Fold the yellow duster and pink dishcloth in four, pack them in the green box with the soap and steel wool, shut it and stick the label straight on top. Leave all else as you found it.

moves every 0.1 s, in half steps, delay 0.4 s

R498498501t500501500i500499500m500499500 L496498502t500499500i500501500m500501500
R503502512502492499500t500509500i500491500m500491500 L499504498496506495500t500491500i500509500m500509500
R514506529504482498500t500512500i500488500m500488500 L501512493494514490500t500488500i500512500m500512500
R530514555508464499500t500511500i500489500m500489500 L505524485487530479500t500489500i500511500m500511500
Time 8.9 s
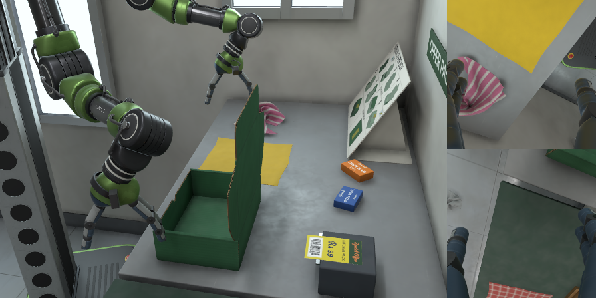C527 R444640437500600500598500518126t500425646i512574647m488574647e407577507 L500633601500600500402500482126t500575645i512426647m488426647e437551622

R542520580511448500500t500510499i500490499m500490499 L508534477481544471500t500489500i500511500m500511500
R552524598513434499500t500511500i500489500m500489500 L508540473476556464500t500489500i500511500m500511500
R553524610514428498500t500511500i500489500m500489500 L505540472475564461500t500489500i500511500m500511500
R550522614514424498500t500512500i500488500m500488500 L499538472477568460500t500489500i500511500m500511500
R547518617514422498500t500511500i500489500m500489500 L493534473479570461500t500489500i500511500m500511500
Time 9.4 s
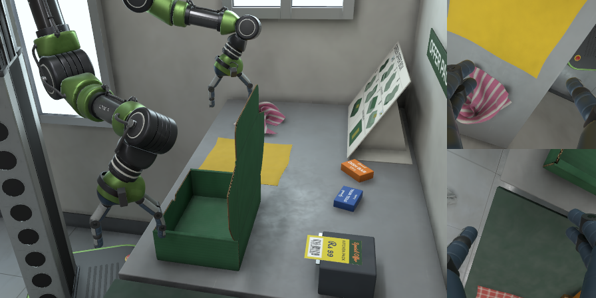C527 R450643446500600505592499538100t500441646i512558647m488558647e406578511 L502637598510599491401510499101t500560646i512442647m488442647e433554622

R544514616513422499500t500511500i500489500m500489500 L487530473483574464500t500489500i500511500m500511500
R543510617512422497500t500511500i500488500m500488500 L481526475487574464500t500489500i500511500m500511500
R541508617509422496500t500512500i500488500m500488500 L474522479490576467500t500489500i500512500m500512500
R538504616508420494500t500512500i500488500m500488500 L469520483493576468500t500488500i500512500m500512500
R536500617508420492500t500503499i500497499m500497499 L462518488498578468500t500499500i500501500m500501500
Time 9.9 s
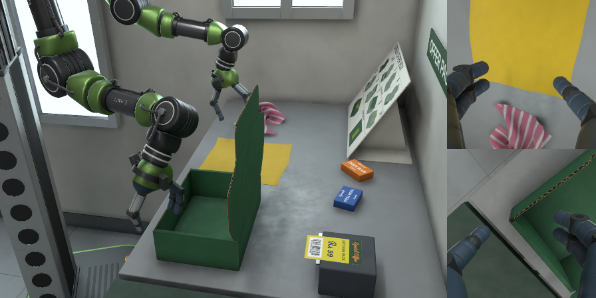C527 R459647467495599512563493577070t500456646i512543647m488543647e401580521 L502644592525592469414536537071t500544646i512457647m488457647e422563623

R534498618508420492500t500512497i500491498m500491498 L458518494500578470500t500491498i500506499m500506499
R530496618507422491500t500502500i500498500m500498500 L454518498504580472500t500495500i500505500m500505500
R529494616505422491500t500511498i500492499m500492499 L451516503506580474500t500492498i500507499m500507499
R525496615504424490500t500499501i500499501m500499501 L449516508511578476500t500485496i500513497m500513497
R522496614504424490500t500506499i500495499m500495499 L447514514513578475500t500497499i500503499m500503499
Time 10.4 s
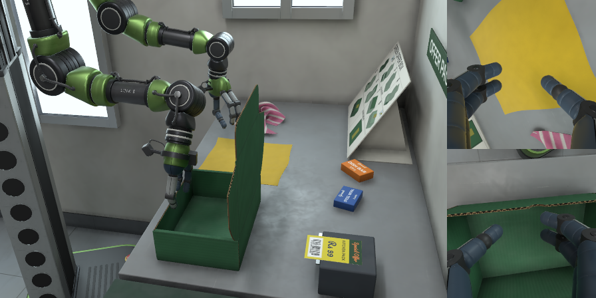C527 R468648491490599514511487599043t500470645i512530646m488530646e393581527 L496649587523584451456554572048t500533646i512468647m488468647e411571625

R519498611504426490500t500497502i500501501m500501501 L448514520516578476500t500503502i500499501m500499501
R516498610504426490500t500497501 L447514524519578477500i500495502m500495502
R513500607502428488500 L450512530524578479500
R509504605502428488500 L449510534526576480500t500502500
R506508602500430489500i500501500m500501500 L454508539528576479500
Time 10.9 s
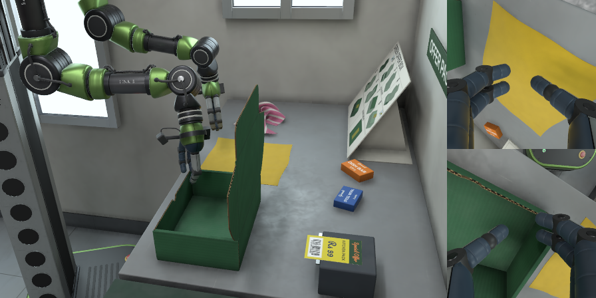C527 R473648515489599510457486589030t500477645i512524646m488524646e386581528 L486652589508585448511551585028t500522644i512477645m488477645e399576628

R504510598500432489500 L456506545531574481500
R501512595500432489500 L460502549533574482500
R498516592500434489500 L463500552535572481500
R495518587498436490500 L468496553538570482500
R494518583498440490500 L472492553539566484500
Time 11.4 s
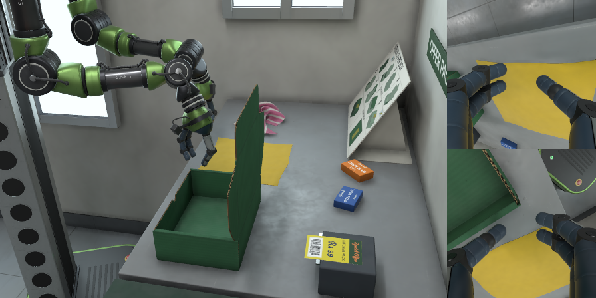C527 R476649536492600505418491556036t500473646i512526647m488526647e382581527 L476655596496593464562531572036t500527645i512474647m488474647e387579631

R493516570498450490500 L478490546535556485500
R493512555499462492500 L483490537528544488500
R496508536500476496500 L489492524518528492500
L495496513
hold
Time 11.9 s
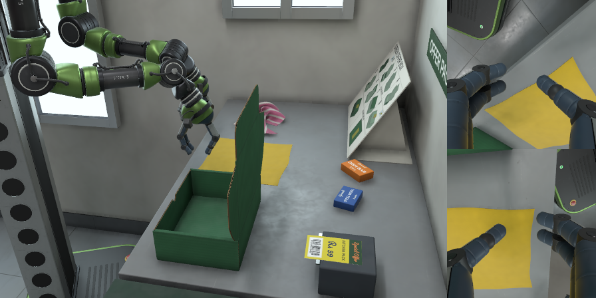C527 R475653555498600500401498513036t500473646i512526647m488526647e380580525 L470654608497600494593505535036t500527645i512474647m488474647e376581635

hold
hold
hold
hold
hold
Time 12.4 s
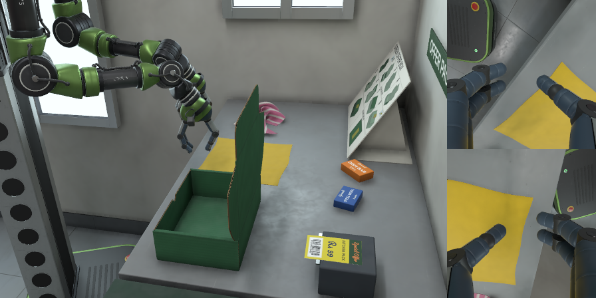C527 R475654558499600500400499505036t500473646i512526647m488526647e381580524 L469653611499600500596501527036t500527645i512474647m488474647e373581636

R496498500 L496498502
L496498500
hold
hold
R498498501
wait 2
B501501499
B506505491
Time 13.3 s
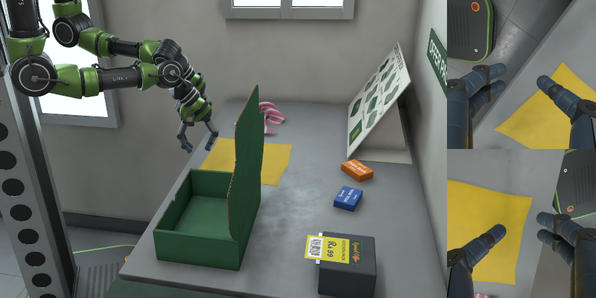C527 R475653558499600500400499505036t500473646i512526647m488526647e380580524 L469653611499600500596501527036t500527645i512474647m488474647e372581636

B515513478
B526522463
B536530450
B544535441
B549539434
B551540431
B549539432
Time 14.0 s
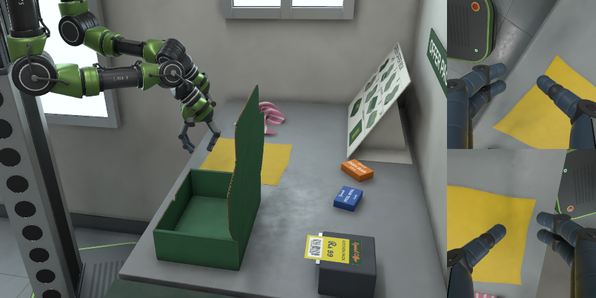C527 R480653556500600500401500515036t500473646i512526647m488526647e383580532 L479653609500600500598500517036t500527645i512474647m488474647e386581644

L497498497 B546535437
B540531444
B532525455
B521518469
B510509485
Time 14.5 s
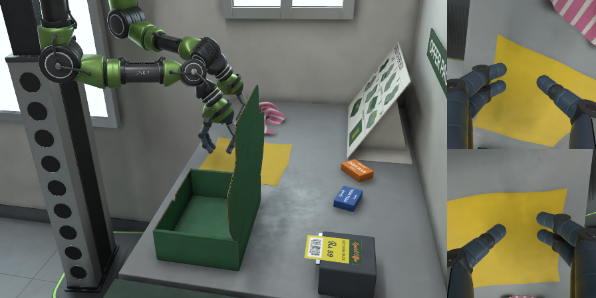C527 R494653553499600500407499536036t500473646i512526647m488526647e394580551 L504653605499600500600501495036t500527645i512474647m488474647e424581659

R493496499499498498500
hold
R495498498
hold
L507502501500500500500
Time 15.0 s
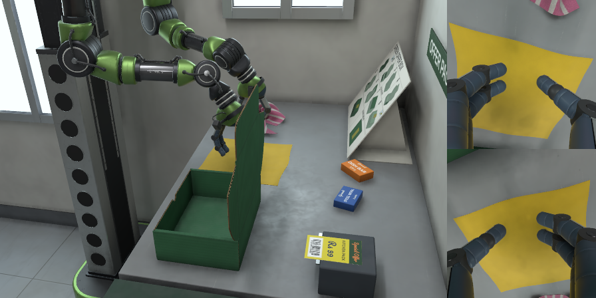C527 R500653548499600500412499547036t500473646i512526647m488526647e399580557 L517653599499600500599501483036t500527645i512474647m488474647e439581662

hold
hold
hold
hold
L496498500
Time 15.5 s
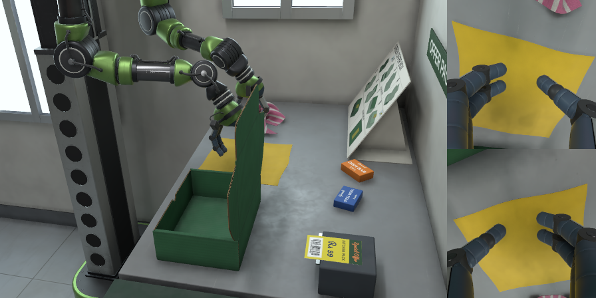C527 R499653548500600500411500546036t500473646i512526647m488526647e399580557 L516653598499600500599501484036t500527645i512474647m488474647e439581662

hold
hold
R502514504500498500500 L499516503500498500500
R502532506 L496532506500496500500
R505554507500494500500 L495554509500494500500
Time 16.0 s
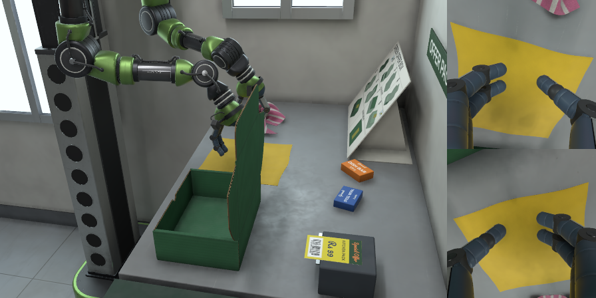C527 R499653548500600500411500546036t500473646i512526647m488526647e399580557 L516653599500600500599500484036t500527645i512474647m488474647e439581662

R508566508500494500500 L495568509499494498500
R507568506500494500500 L497570508499494498500
R505562507 L497564508
R502552504 L498552505
R499542503499498498500 L497542503
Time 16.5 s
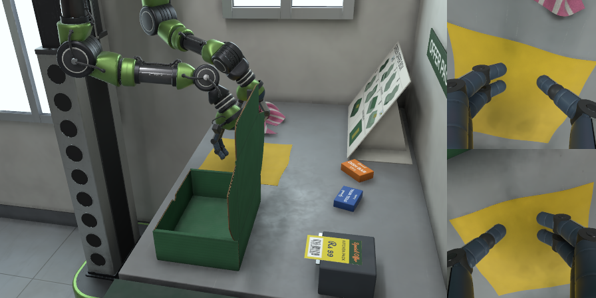C527 R500661549500600500410500544036t500473646i512526647m488526647e402581557 L516660600500600500599500486036t500527645i512474647m488474647e440581661

R498526501 L498526501
hold
R498504501
L498500501
hold
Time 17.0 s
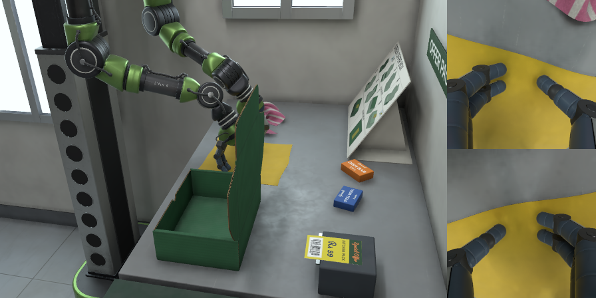C527 R501671549500600500409500542036t500473646i512526647m488526647e406581557 L516672600500600500599500488036t500527645i512474647m488474647e443581659

hold
L498502501
R498502501
hold
R498504501 L498504501
hold
Rt500501500 Li500499500
Lm500499500
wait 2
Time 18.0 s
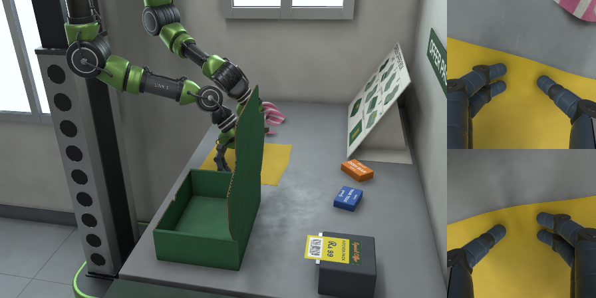C527 R501672549500600500409500542036t500473645i512526646m488526647e407581557 L516672600500600500599500488036t500527645i512474647m488474647e443580658

hold
Rt500505500i500495500m500495500 Lt500496500i500504500m500504500
hold
Rt500505500m500495500 Lt500496500i500504500m500504500
Rt500505500i500496500m500495500 Lt500496500i500504500m500504500
Rt500505500i500496500m500495500 Lt500496500i500504500m500504500
Rt500505500i500496500 Lt500496500m500504500
Rt500504500i500496500m500495500 Lt500496501i500504501m500504501
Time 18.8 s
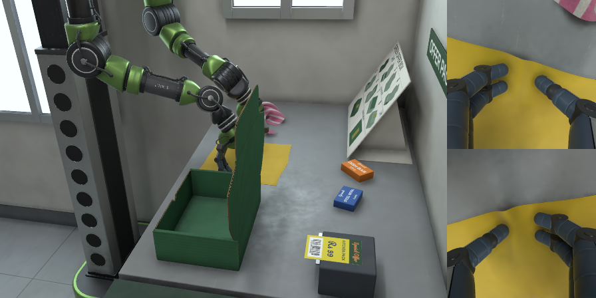C527 R502672549500600500409500542026t500478645i512522646m488521646e407581557 L516672600500600500599500488029t500523645i512478646m488478646e443581658

Rt500504500i500496500m500496500 Lt500496501m500504501
Rt500504500i500496500m500496500 L497506503t500496500i500504500m500504500
Rt500504500i500496500m500496500 L497506503t500495500i500505500m500506500
Rt500504500i500496500m500496500 Lt500495500i500505500m500506500
Rt500504500i500496500m500496500 L497504503t500496500i500504500
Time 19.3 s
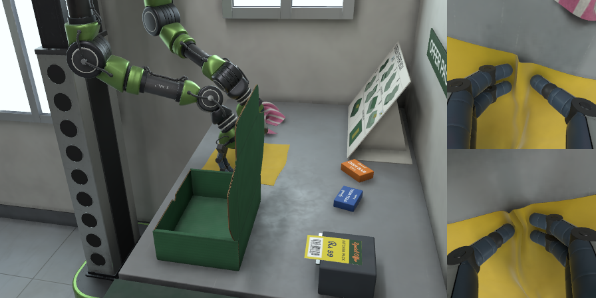C527 R502672549500600500409501542014t500485645i512516646m488515646e407581557 L516672600500600500599500488018t500517646i512483647m488483647e443581658

Rt500504500i500496500m500496500 Lt500495500i500505500m500505500
Rt500504500i500496500m500496500 Lt500495500m500505500
R496504500t500504501i500496501m500496501 Li500504500m500505500
Ri500496500m500496500 Lt500495500i500505500m500506500
Rt500504500i500495500m500495500 Lt500495500m500506500
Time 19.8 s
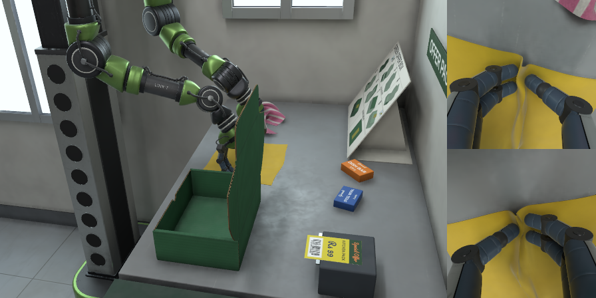C527 R502672549500600500409500542004t500490645i512511646m488511646e407581557 L516672600500600500599500488006t500512645i512488646m488489647e443581658

Rt500501500i500494500m500494500 Lt500499500i500505500m500506500
Rm500493499 Li500506499m500501499
R497506499i500493499m500498499 Li500507499
R497504499t500507497i500495497m500494497 Lt500497499i500505499m500504499
Rt500516492i500488494m500487494 L499504503t500489495i500508496m500511496
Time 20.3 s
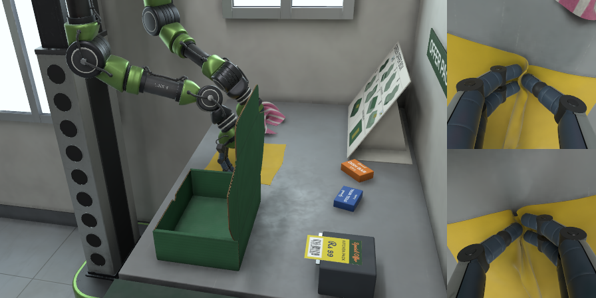C527 R501672550501600500409501542000t500492646i512508647m488508648e407581557 L516672600500600500599499488000t500509647i512492647m488492648e443581658

Rt500524486i500482490m500481490 Lt500480489i500514492m500518492
Rt500525485i500480489m500479489 Lt500474485i500519489m500522489
R497504499 L500504504
hold
hold
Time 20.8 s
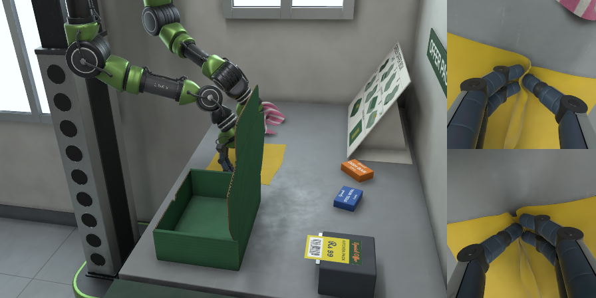C527 R501672550500600500409500542000t500494645i512505647m488505647e406581557 L516672600500600500599500488000t500508645i512495647m488494647e443581658

hold
R507482495 L507484501
R518458492 L517460499500498500500
R532426489m500481490 L533426495
R542402487500498500500 L540402492500498500500
R548386484 L546386490502498499500
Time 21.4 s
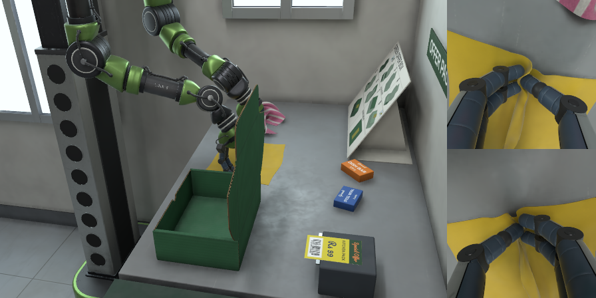C527 R502671549500600500409500542000t500494645i512505647m488505646e406581557 L516671600500600500599500488000t500507645i512495646m488494647e443581658

R551380483 L548380491
R551378483501498502500 L548376491503498501500
R549376484 L546376491
R544380486499498503500 L542378491501498502500
R538390486498498501500 L536390493
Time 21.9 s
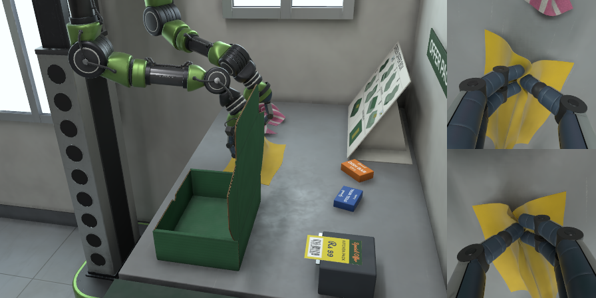C527 R510653547501600500409500541000t500494645i512505647m488505646e409581557 L524653598500600500599500489000t500507645i512495646m488494647e444580658

R524434490 L523434497501498497500
R510482494499498498500 L509484501
R497526497498500496500i500481490 L497528503
R491550499 L492550506500500496500
R484560503497500497500 L484560509500500496500
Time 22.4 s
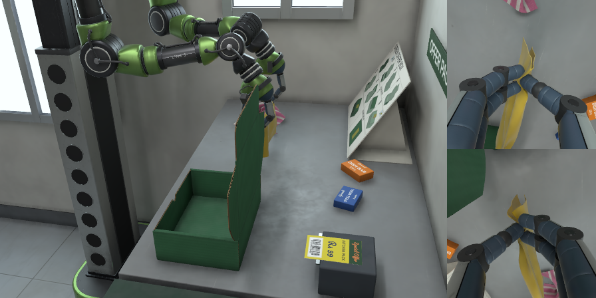C527 R519631544500600500408500540000t500494645i512505647m488505646e417581557 L532631595500600499600500491000t500507645i512495646m488494647e449580654

R474562505496500495500 L476564510500500494500
R452564509495500493500 L454564515501500491500
R428564515495500489500 L431566521499500487500
R405568523494500485500 L407568526500500485500
R392568526493500483500 L393570530499500483500
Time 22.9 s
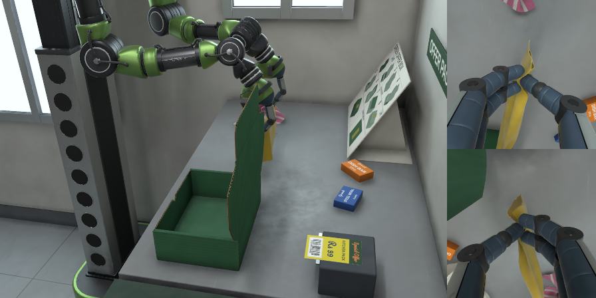C527 R518639545502600499408502540000t500494645i512505647m488505646e414581557 L531639596502600500600498491000t500507645i512495646m488494647e447580655

R388572528492500482500 L388572532499500481500
R388574528492500482500 L388574532498500479500
R388574528491500480500 L388576532498500479500
R386572528491500480500 L388574532499500477500
R382564528488500477500 L384566534498500475500
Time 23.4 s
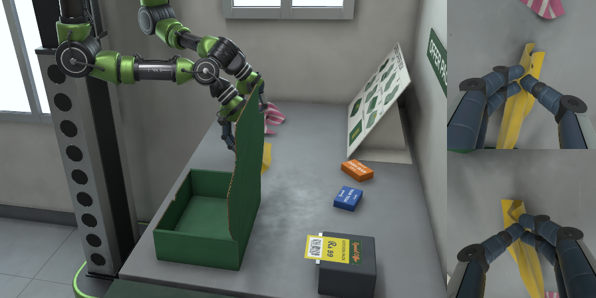C527 R501653549512599495409512540000t500494645i512505647m488505646e395580557 L514653600513599499599487491000t500507645i512495646m488494647e435581666

R382554528487498475500 L384556534497500473500
R397540524490498476500 L399540529496502476500
R421526518494498481500 L423528524499502481500
R452514509 L455514517t500477487
R477506503498500494500 L479508511500500496500
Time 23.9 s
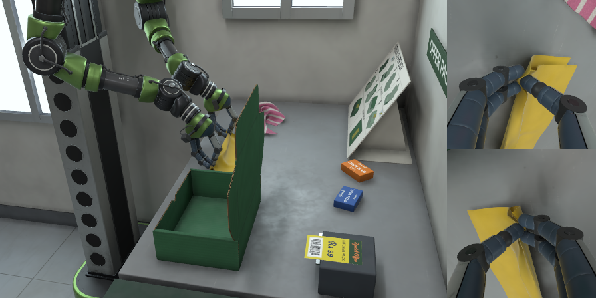C527 R476668556527595487413530538000t500494645i512505647m488505646e377575548 L489668606531595498595469492000t500507645i512495646m488494647e431579680

hold
hold
hold
hold
R491500499t500519489i500485492m500485492 L492500506t500481489i500515492m500518491
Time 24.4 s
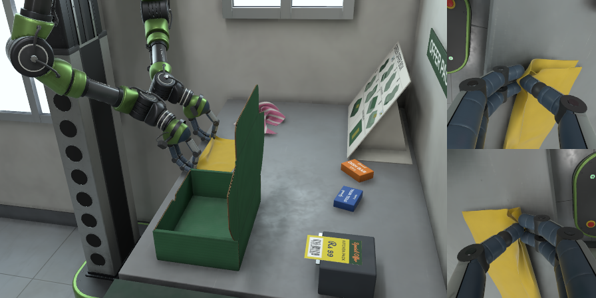C527 R469670557534593486415537537000t500494645i512505647m488505646e376572537 L482670608537593496592463491000t500507645i512495646m488493647e434579684

R485500500t500502496i500500497m500500497 L488500507t500496496i500501497m500503496
R481502501t500485500i500516500m500516500 L482500510t500514500i500485500m500487499
R479500502t500478501i500523500m500523500 L482500510t500520501i500481500m500482499
R480498504t500474502i500525501m500526501 L482498508t500522502i500479501m500479500
R483492505t500485501i500515501m500515501 L482492503t500512501i500489501m500488501
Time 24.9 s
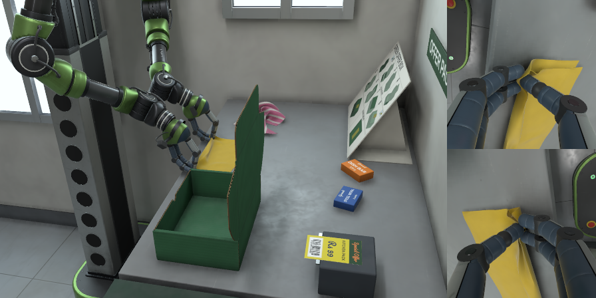C527 R467670558534593485415537537000t500493644i512506646m488506646e376572536 L480670609537593497592463491000t500507644i512493646m488492647e435579684

R483484505t500494500i500507500 L483484505t500504500m500495500
R484474504 L487470505
R490452506500502500500m500501500 L500444511499496503500t500499500m500501500
R495438509503508501500i500499500m500499500 L518422516500494506500
R503438512503514503500 L547412530498488512500
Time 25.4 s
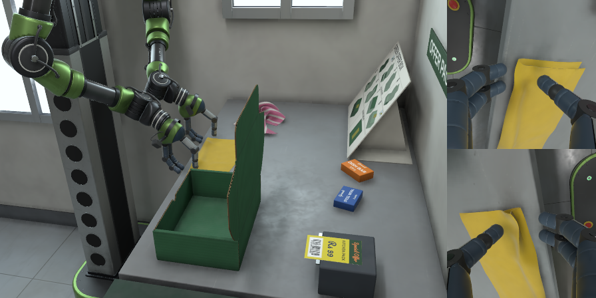C527 R464669558534593485415537537044t500469646i512530647m488530647e376571531 L477669610537593497592463491038t500528645i512474647m488473647e436578686

R508452514506522504500 L577412544499484518500
R515466515506526504500 L599416554498480520500
R520474517508530503500 L608420556498478520500
R527478523510542504500 L608438556498478520500
R532484530514554507500 L608456556498478520500
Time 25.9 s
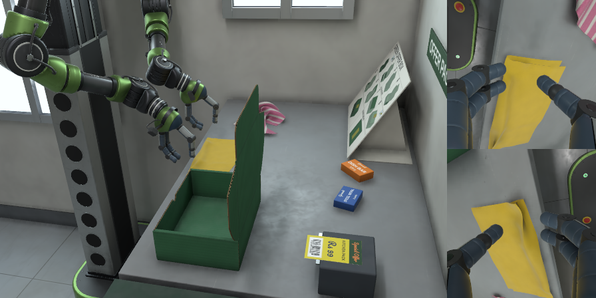C527 R463659560532594485417535543044t500469645i512530646m488530647e375569527 L482655614531595498595469497037t500527645i512474647m488474646e431576694

R539490536517568510500 L606478555498478520500
R544496538520574511500 L606490555498480520500
R548498541520580511500 L598498552499480518500
R550500542520580511500 L587498546501482517500
R549504544520582511500 L568498537501486513500
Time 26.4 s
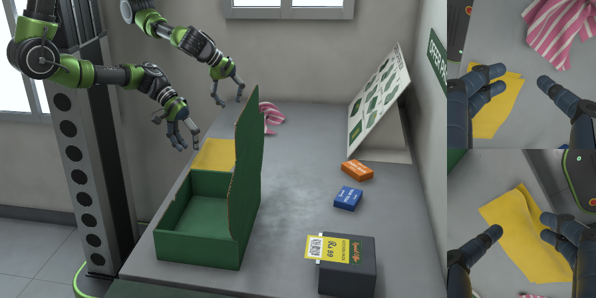C527 R468655565524596484434528570044t500469645i512530646m488530647e383574535 L504644625516599500598485512036t500527645i512474647m488474646e418577683

R548506543520580511500 L550498527500490511500
R546508542520578511500 L537498521499492507500
R544506538520574511500 L531498517500494506500
R535506531516562508500 L526498515500494504500
R527504523512548508500 L517498510
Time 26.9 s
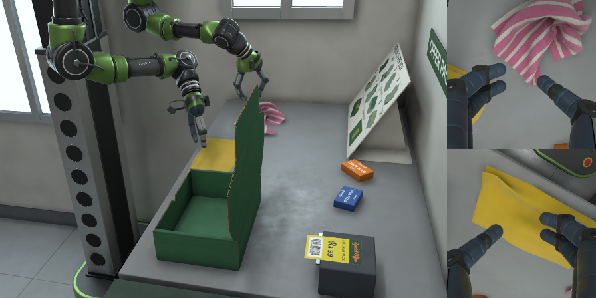C527 R479656574507599491487510599044t500469645i512530646m488530647e400580551 L521643635503600500597497524036t500527645i512474647m488474646e425580670

R514502513509528505500 L509498505
R507500506503514503500
hold
L498498501
hold
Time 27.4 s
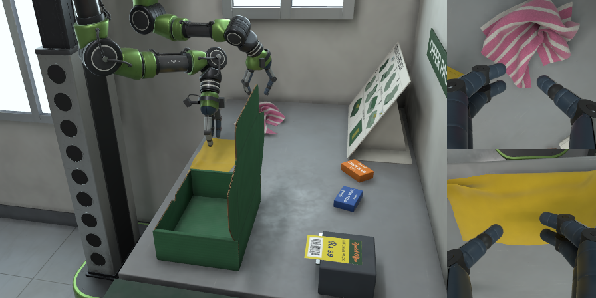C527 R485657580500600500524501597044t500469645i512530646m488530647e414581560 L526643637500600500596500527036t500527645i512474647m488474646e430581667

hold
R502520495502496499500
R505540491502494499500
R506556489501494497500
R505562491499494498500
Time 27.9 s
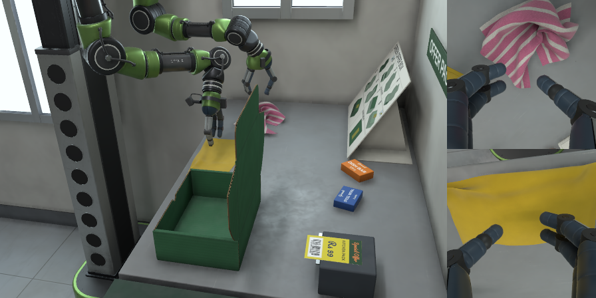C527 R486657580499600500525501597044t500469645i512530646m488530647e415581560 L526643637500600500596500527036t500527645i512474647m488474646e430581667

R504558494
R501552497
R499534498
hold
hold
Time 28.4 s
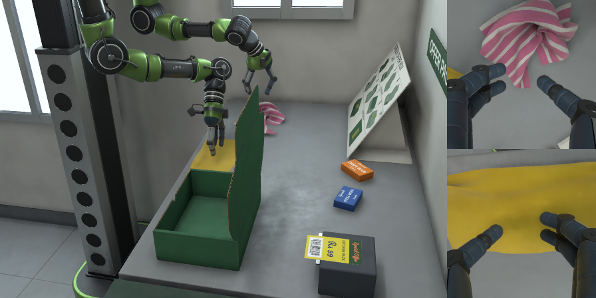C527 R487668578500600500521500598044t500469645i512530646m488530647e418580561 L526643637500600500596500527036t500527645i512474647m488474646e430581667

hold
hold
Ri500501500
R498502501
R498504501
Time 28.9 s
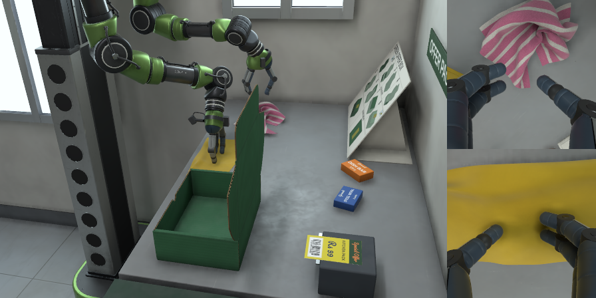C527 R487672578500600500521500598044t500469645i512530646m488530647e420580562 L526643637500600500596500527036t500527645i512474647m488474646e430581667

Ri500501501
Rm500501500
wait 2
Rt500505500i500495500m500496500
hold
R497502499500500500500t500505500m500496500
Rt500505500i500495500m500496500
Rt500505500i500495500m500496500
R497504499t500505500m500496500
